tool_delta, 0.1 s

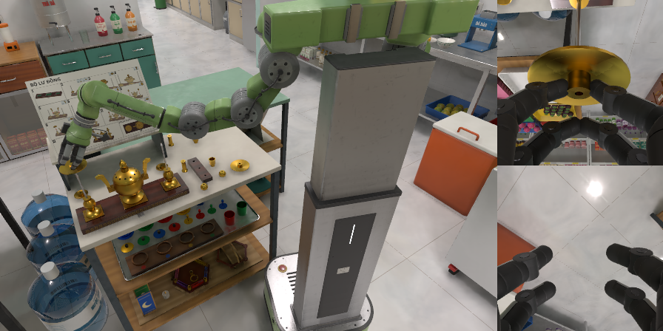R 668 690 1373, 6 97 24, -97 0 24, 45, tips 18 -31 147, 18 31 147, -18 30 147, -18 -31 147. L -605 631 857, -51 82 -26, 44 0 -90, 14, tips 19 13 146, 18 -16 146, -18 -5 143, -18 5 143. Base. Camera 901, -2 61 79, 100 3 0

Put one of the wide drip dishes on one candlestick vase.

R500500500500500500501t500500500i500500500m500500500r500500500 L501498504500499500487t500480490i501531484m500522487r500478487 B500500500
